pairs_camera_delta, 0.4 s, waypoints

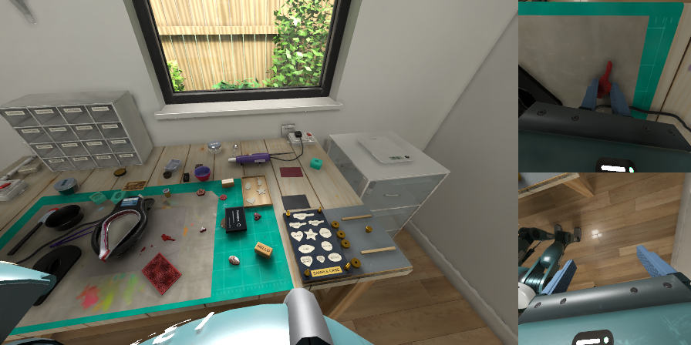R 497 219 261, 0 78 63, 99 -7 9, 110. L -718 295 475, 1 78 63, -100 -5 7, 23. Base. Head 11 40. Camera 548, 0 -77 -64

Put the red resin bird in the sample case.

R: position x=+0 y=+0 z=+0 | L: position x=+23 y=-56 z=-40 rotation rx=-0.1 ry=+5.5 rz=+4.2 grip=-5
